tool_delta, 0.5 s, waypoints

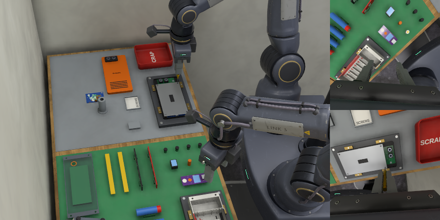R 84 979 1053, 0 100 0, -10 0 99, 7. L 169 948 658, 0 100 0, 64 0 77, 54. Base. Camera 1069, 3 74 67, 100 -4 0

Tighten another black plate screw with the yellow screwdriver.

R499502504499500641497 L500500500 B500500500
